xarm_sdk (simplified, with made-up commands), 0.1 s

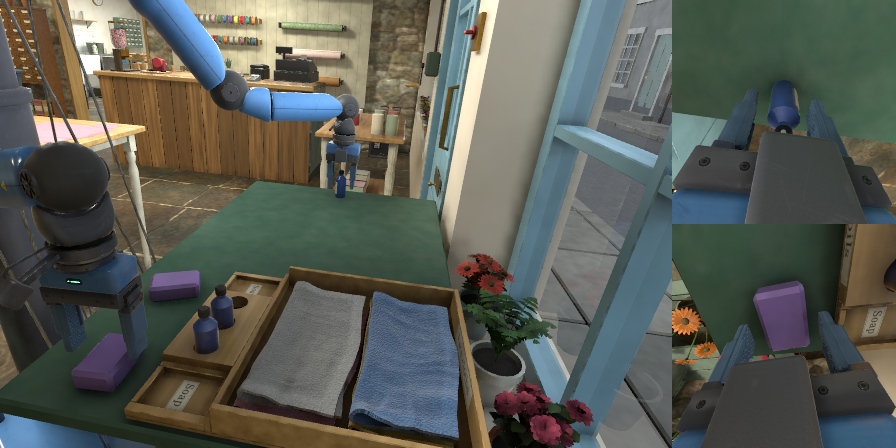R 363 -325 828, 0 0 -100, 100 7 0, 74. L 552 454 823, 0 0 -100, -100 1 0, 57. Base. Camera 706 -673 1189, -13 91 -40, 98 17 6
right.set_servo_cartesian([362.9, -325.2, 827.8, -179.9, -0.2, 94.3])
right.set_gripper_position(669)
left.set_servo_cartesian([551.7, 453.9, 823.4, 179.9, 0.0, -90.6])
left.set_gripper_position(512)
base.move(0.0, 0.0, 0.0)

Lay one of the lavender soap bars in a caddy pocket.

right.set_servo_cartesian([363.0, -325.1, 820.4, -179.9, -0.2, 94.2])
left.set_servo_cartesian([551.7, 453.9, 823.4, 179.8, 0.0, -90.6])
base.move(0.0, -0.1, 0.0)
